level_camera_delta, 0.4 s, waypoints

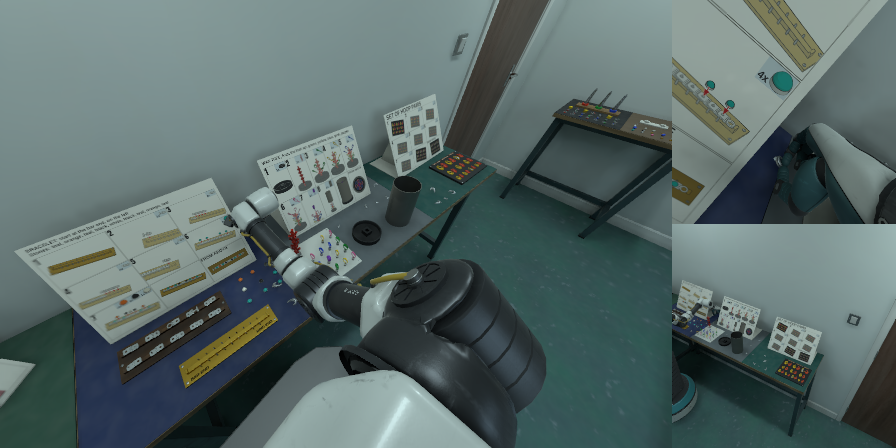R -285 625 547, 0 100 0, -66 0 75, 0, tips 18 38 107, 19 53 108, 6 44 68, -10 42 60, -22 40 54. Base. Head -48 47. Camera 664, 0 74 68, 100 -1 0

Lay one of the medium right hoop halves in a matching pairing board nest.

R524336504498454498500t500504498i501497499m500500500r500499501l500500500 B500500500
